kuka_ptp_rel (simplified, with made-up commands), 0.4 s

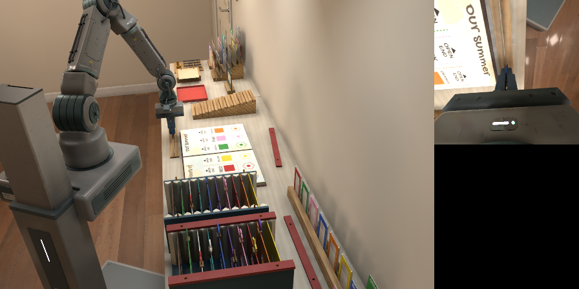R joints -12 44 -30 122 50 27 95, 467 -96 46, 0 0 -100, -46 89 0, 2. Torso joints 588. Base. Camera -811 -805 847, 79 32 -52, 34 -94 -5

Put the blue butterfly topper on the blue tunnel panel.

PTP_REL {A1 -0.85, A2 -1.09, A3 -1.12, A4 0.44, A5 -0.92, A6 0.79, A7 0.70}
GRIP(0.0)
